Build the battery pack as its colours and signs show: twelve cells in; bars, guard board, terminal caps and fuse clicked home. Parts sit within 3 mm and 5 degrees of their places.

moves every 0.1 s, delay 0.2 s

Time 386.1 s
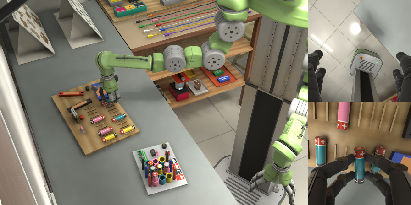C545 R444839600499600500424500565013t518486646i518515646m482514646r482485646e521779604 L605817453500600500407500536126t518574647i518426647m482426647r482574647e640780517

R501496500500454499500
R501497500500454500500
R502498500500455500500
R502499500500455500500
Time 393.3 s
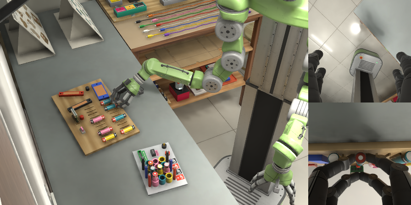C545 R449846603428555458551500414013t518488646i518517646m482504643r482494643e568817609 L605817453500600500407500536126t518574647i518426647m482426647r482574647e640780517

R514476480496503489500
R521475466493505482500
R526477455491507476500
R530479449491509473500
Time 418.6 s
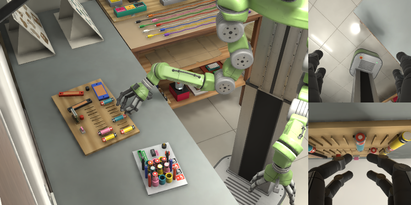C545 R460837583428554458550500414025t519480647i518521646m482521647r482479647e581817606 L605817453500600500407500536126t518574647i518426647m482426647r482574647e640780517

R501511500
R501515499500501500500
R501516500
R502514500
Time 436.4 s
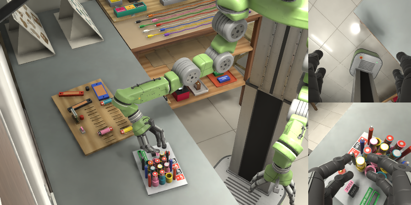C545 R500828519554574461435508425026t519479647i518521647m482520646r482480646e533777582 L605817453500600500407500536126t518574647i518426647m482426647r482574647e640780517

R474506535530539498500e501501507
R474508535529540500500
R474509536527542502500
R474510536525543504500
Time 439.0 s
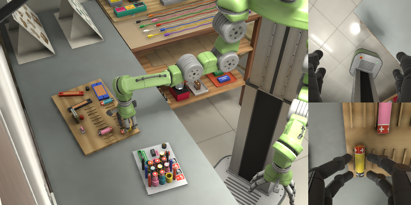C545 R466846561500600500449500586026t519479647i518521647m482520646r482480646e538783590 L605817453500600500407500536126t518574647i518426647m482426647r482574647e640780517

R501503500t500505500i500495500m500496500r500504500
R502501501t500505500i500495500m500496500
Rt500505500i500495500m500496500r500504500
Rt500502500i500498500m500498500r500502500
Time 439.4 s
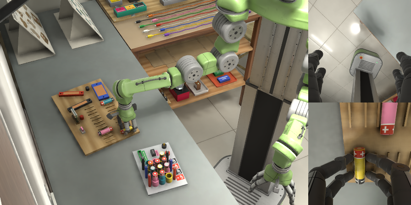C545 R466849561500600500449500586018t519483647i518517647m482518646r482483646e538784590 L605817453500600500407500536126t518574647i518426647m482426647r482574647e640780517

Rt500506497i500490496m500491497r500509497
Rt500513494i500481491m500482492r500517492
Rt500517492i500475488m500477489r500523489
Rr500523489
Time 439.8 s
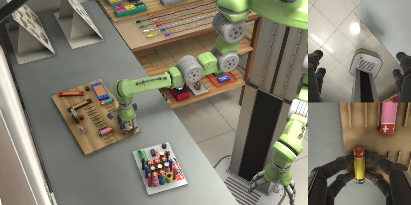C545 R466849561500600500449500586015t519485646i518515646m482515646r482484646e538784590 L605817453500600500407500536126t518574647i518426647m482426647r482574647e640780517

Ri500477489
Rr500524489
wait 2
R500494501
R500488501500498500500
R500478500500491501500
R502475500500481500500
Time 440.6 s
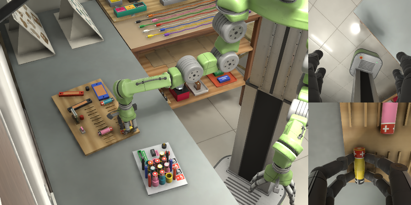C545 R466849561500600500449500586014t519485646i518515646m482514645r482485646e538783590 L605817452500600500407500536126t518574647i518426647m482426647r482574647e640780517

R502475500500470500500
R501478500500461500500
R501485500500456500500
R501492500500455499500
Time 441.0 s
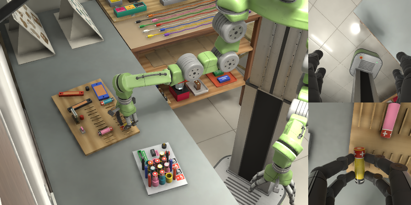C545 R466839561499600500424499565014t519485646i518515646m482514645r482485646e538780590 L605817453500600500407500536126t518574647i518426647m482426647r482574647e640780517

R501497501500454499500
R501499501500455500500
R501499501500454500500
R501499500500454500500
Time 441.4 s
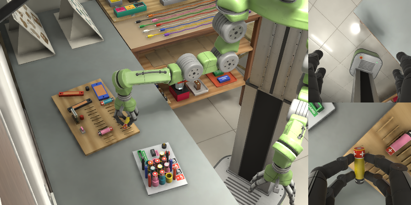C545 R466836561500600500400500505014t519485646i518515646m482514645r482485646e537782590 L605817453500600500407500536126t518574647i518426647m482426647r482574647e640780517

R501499500500454500500
R501499500500455500500
R501499501500455500500
R501499501500455500500
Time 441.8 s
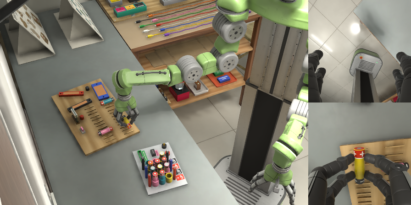C545 R466836561500600500418500442014t519485646i518515646m482514645r482485646e537785590 L605817453500600500407500536126t518574647i518426647m482426647r482574647e640780517

R501500501500454500500
R501500500500454500500
R501504501500455500500
R502509500500455500500
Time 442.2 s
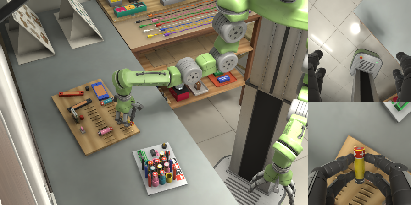C545 R466836561500600500471500404014t519485646i518515646m482514645r482485646e536787590 L605817453500600500407500536126t518574647i518426647m482426647r482574647e640780517

R502516500500458500500
R501520500500464500500
R501521501500475500500
R501518501500485500500
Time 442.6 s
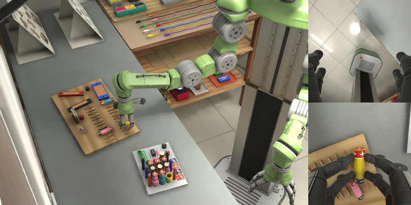C545 R466841561500600500532500405014t519485646i518515646m482514645r482485646e536793590 L605817453500600500407500536126t518574647i518426647m482426647r482574647e640780517

R501513501
R501507501
R501502500500500501500
R501500500
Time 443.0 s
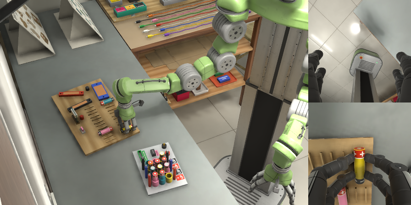C545 R466848561501600500550500413014t519485646i518515646m482514645r482485646e537796590 L605817453500600500407500536126t518574647i518426647m482426647r482574647e640780517

hold
hold
Rt500512495i500483493m500484494r500518492
R501500501t500504499i500494498m500495498r500506498
Rt500499500i500501500m500501500r500499500
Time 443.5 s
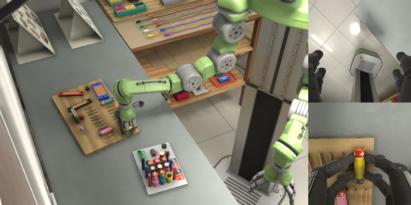C545 R466849561500600500550500413014t519485646i518515646m482514645r482485646e537796590 L605817453500600500407500536126t518574647i518426647m482426647r482574647e640780517

Rt500499500i500501500m500501500r500499500
Rt500499500i500502500m500501500r500498500
R502499500t500498500i500503500m500502500r500498500
R502495500t500498499i500503500m500503500
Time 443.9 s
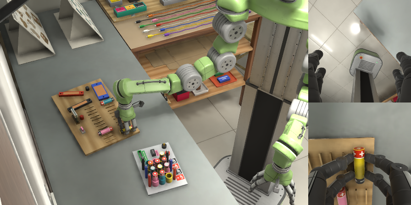C545 R466849561500600500550500413017t519483647i518516646m482516646r482483646e537796590 L605817453500600500407500536126t518574647i518426647m482426647r482574647e640780517

R501489500499500502500
R503484502494500510500t500499500i500502500m500502500r500498500
R506483503489500518500t500499501
R509487505484500527500t500499501m500502501
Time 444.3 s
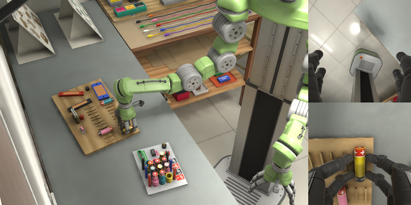C545 R466846561497600499550500413022t519481646i518519646m482519646r482481646e540797591 L605817452500600500407500536126t518574647i518426647m482426647r482574647e640780517

R510491506481500533500
R512494507479500536500t500499500i500501501
R512493507479500538500
R511493507482500533500
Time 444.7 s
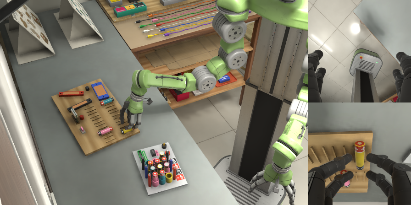C545 R468841562459588476550499414024t519480647i518520646m482520647r482480646e568810603 L606817453500600500407500536126t518574647i518426647m482426647r482574647e640780517

R509494506487500524500
R505496504492500514500
R502499502496500507500
hold
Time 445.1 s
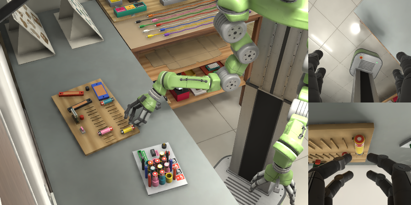C545 R471838564430558459551500414026t519479647i518521647m482521647r482480646e589815609 L606817453500600500407500536126t518574647i518426647m482426647r482574647e640780516

hold
hold
hold
hold
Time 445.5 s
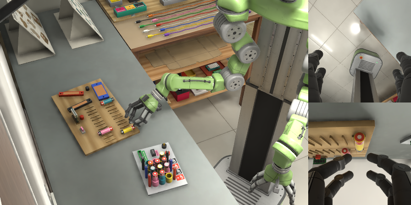C545 R471837564427554458551500414026t519479647i518521647m482521647r482480646e591815610 L605817453500600500407500536126t518574647i518426647m482426647r482574647e640780516

R501500502
hold
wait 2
R500502500500501500500
R500506500
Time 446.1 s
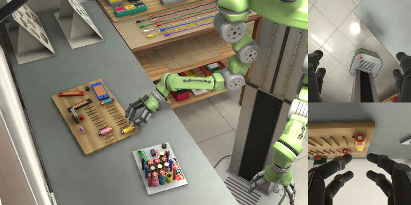C545 R471838564428554458551500414026t519479647i518521647m482521647r482480646e591815610 L605817453500600500407500536126t518574647i518426647m482426647r482574647e640780516

R501512500
R501515500
R501516500500501500500
R501514500
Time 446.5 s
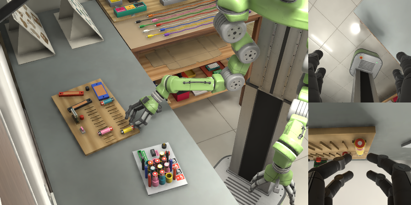C545 R471842564427554458550500413026t519479647i518521647m482521647r482480646e591815610 L605817453500600500407500536126t518574647i518426647m482426647r482574647e640780516

R501509500
R501505501t500503500i500497500m500497500r500503500
R501502501t500505500i500494500m500495500r500505500
Rt500505500m500495500
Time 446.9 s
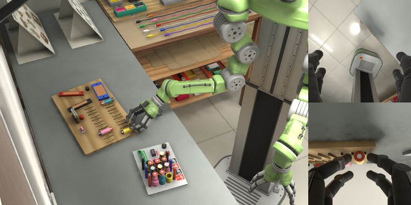C545 R471847564427554459549500413025t519480647i518521647m482520647r482480646e592816610 L605817453500600500407500536126t518574647i518426647m482426647r482574647e640780516

R500500500t500503500i500494500m500495500r500505500
Rt500499500i500499500m500495500r500505500
Ri500499499m500495500r500505500
Rt500508497i500489496m500492497r500507497
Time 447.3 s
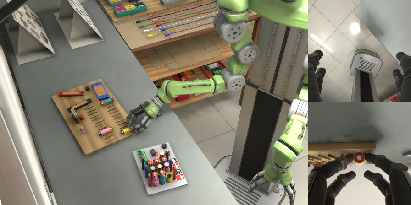C545 R472847564427554459549500413019t519482647i518517648m482514647r482486647e592816610 L606817453500600500407500536126t518574647i518426647m482426647r482574647e640780516

R500500501
Rm500495497
Rt500507498i500489497r500502499
Rt500508498i500488496m500497499r500503499
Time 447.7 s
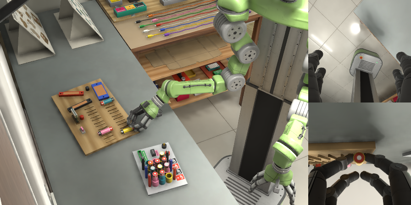C545 R472847564427555459549500413016t519484646i518516647m482507644r482492644e592816610 L606817452500600500407500536126t518574647i518426647m482426647r482574647e640780516

R500499501t500508497i500486495m500496498r500504498
R500495500t500510497i500484494m500494498r500506498
R499489498501499500500t500511496i500483493m500493497r500507497
R496480489506497501500i500482493m500492497r500508497
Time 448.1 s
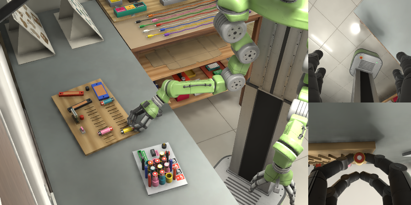C545 R472846564427555459549500413015t519484647i518515647m482506644r482493643e592816610 L606817453500600500407500536126t518574647i518426647m482426647r482574647e640780516

R492473477512494502500
R487471461519490503500t500513495i500481492m500492496r500509496e460501489
R483472450525487504500i500482492r500508496e448499478
R483473442529484504500t500512495e444493467
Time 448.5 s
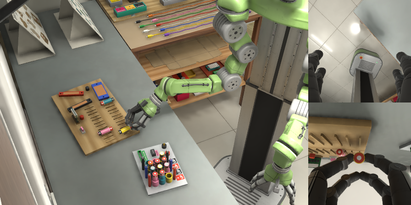C545 R468837554429559462556515419014t519484647i518515647m482506644r482494644e582815608 L606817453500600500407500536126t518574647i518426647m482426647r482574647e640780516

R486476439532482503500t500514494i500479491m500490495r500510495e445486457
R493479437535480502500t500516493i500477489m500487493r500513493
R502481438537478501500t500518492i500474487m500485492r500516492
R513480440538475499500t500519491i500473486m500484491r500516491
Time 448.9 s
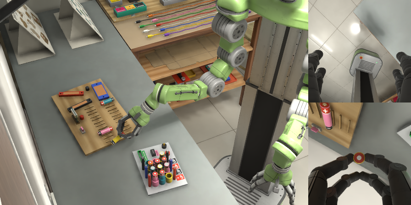C545 R462828529433570475571550450014t519485647i518515647m482505643r482494643e560811591 L605817452500600500407500536126t518574647i518426647m482426647r482574647e640780517

R523480444539473497500i500472486m500483490r500517491
R533481450538473496500t500520491i500471485m500481490r500518490
R541482456537473494500t500521490i500470484m500481489r500519489
R549484464535475492500t500519492i500472486m500483491r500517491
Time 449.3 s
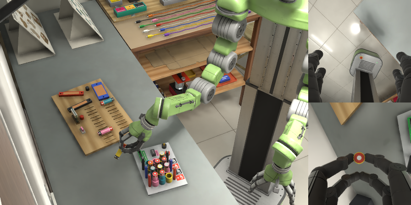C545 R471821506441581495580559512014t519485646i518515646m482505643r482494643e550797568 L605817452500600500407500536126t518574647i518426647m482426647r482574647e640780517

R554487472532476491500t500521490i500469484m500480489r500520489
R557492479528479491500t500522490i500468483m500479488r500521488
R556496485524481490500
R554500490521483490500
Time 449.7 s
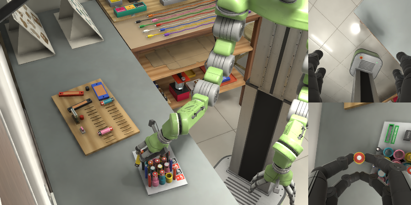C545 R493815493449585515572532562013t519485646i518514646m482505643r482495643e555784552 L606817452500600500407500536126t518574647i518426647m482426647r482574647e640780517

R550502493519486491500
R538503496514490493500t499521490i500469484m500480489r500520489
R524502498509494494500
R511502500504497496500t500518491i500473486m500484491r500516491
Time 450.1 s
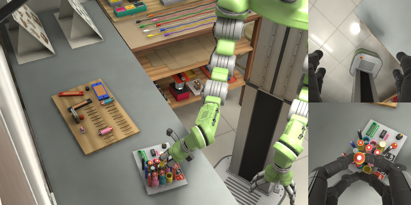C545 R514816489454584528558505581013t519485646i518515646m482505643r482495643e562777545 L606817452500600500407500536126t518574647i518426647m482426647r482574647e640780517

R503500501t500512495i500482492m500492496r500508496
Rt500510496i500485494m500495498r500504498
Ri500484494r500505498
Rm500494497
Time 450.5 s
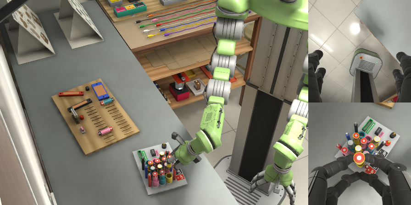C545 R516816489456585530556500583014t518485647i518515647m482505643r482494643e563776544 L606817452500600500407500536126t518574647i518426647m482426647r482574647e640780517

Rt500511496i500483493r500507497
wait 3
R500504503
R500510503499500499500
R500519503
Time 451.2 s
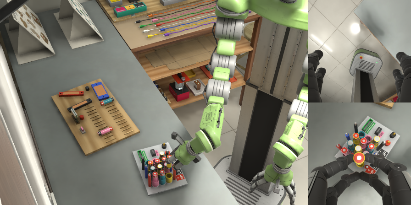C545 R516816489456585530556500583015t518484647i518515647m482506644r482494644e563776544 L606817452500600500407500536126t518574647i518426647m482426647r482574647e640780517

R500525502499500499500
R500527502
R500524502
R500520501
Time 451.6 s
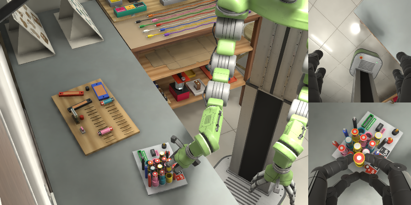C545 R516825489457586529556500583015t518484647i518515647m482506644r482494644e562781545 L606817452500600500407500536126t518574647i518426647m482426647r482574647e640780517

R500517501
R500512502
R501508502
R500504502
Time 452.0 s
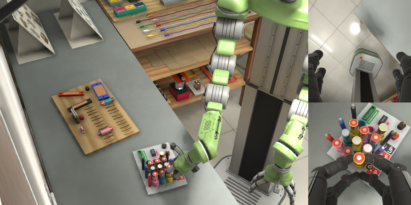C545 R516834489457586529556500583015t518484647i518515647m482506644r482494644e563784546 L606817452500600500407500536126t518574647i518426647m482426647r482574647e640780517

hold
hold
hold
Rt500506498i500492497m500497499r500503499
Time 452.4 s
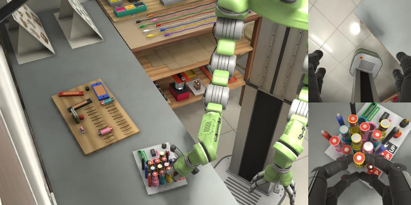C545 R516836489457586529556500583015t518484647i518515647m482506644r482494644e563785546 L606817452500600500407500536126t518574647i518426647m482426647r482574647e640780517

R501500501t500501500i500499500m500499500r500501500
Rt500499500i500501500m500501500r500499500
Rt500498500i500501500m500502500r500498500
Rt500498500i500502500m500502500r500498500
R500499502t500497500i500502500m500503500r500497500
Rt500496499i500504499m500509501r500492501
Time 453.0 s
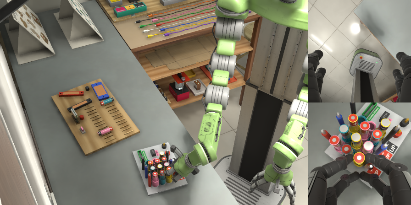C545 R516836489457586529556500583019t518482647i518517647m482507644r482492644e563785546 L606817452500600500407500536126t518574647i518426647m482426647r482574647e640780517

R500498502m500510502r500490502
R500494502m500509502r500491502
R500488502i500501500m500506501
R499480503499503500500t500501500m500504501r500497501
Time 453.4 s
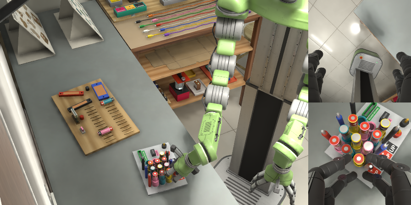C545 R516835489457586529556500583026t518478646i518520646m482516645r482484645e563785546 L606817452500600500407500536126t518574647i518426647m482426647r482574647e640780517

R496475505496507501500
R490477510491516504500
R485483516487525506500r500499500
R480489520483533507500
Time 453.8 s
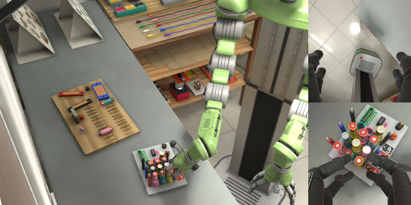C545 R515827490458586528562504579026t518479646i518521646m482520646r482480646e561782547 L606817452500600500407500536126t518574647i518426647m482426647r482574647e640780517

R477493523481539508500
R476495524480542508500
R476496524481542508500
R476497523481542508500
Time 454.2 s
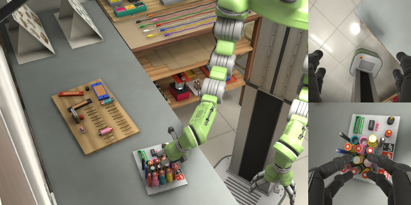C545 R507823498463589526590527535026t518479646i518521646m482520647r482479646e557781554 L606817452500600500407500536126t518574647i518426647m482426647r482574647e640780517

R477500523482543508500
R476502523482543507500
R476504524483543506500
R476504524484544506500
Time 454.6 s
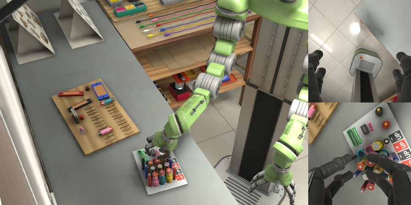C545 R497823507468592523587538469026t518479646i518521646m482521647r482479646e552780561 L606817452500600500407500536126t518574647i518426647m482426647r482574647e640780517

R476504524484544506500
R476504523485544506500
R477504523485545505500
R477503523486545504500
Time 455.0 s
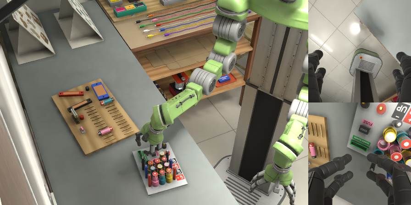C545 R486825516473595519546530417026t518479646i518521646m482521647r482479646e548780567 L605817452500600500407500536126t518574647i518426647m482426647r482574647e640780517

R477504524486545504500
R476504523487545504500
R476504523488545503500e485497509
R477504523489545502500e484497508
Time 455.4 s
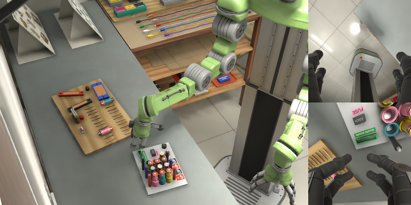C545 R476827526479597515483511402026t518479646i518521646m482521647r482479646e543778572 L605817452500600500407500536126t518574647i518426647m482426647r482574647e640780517

R477504524489545502500
R476503523490546502500
R477503523491546501500
R477504523491546501500
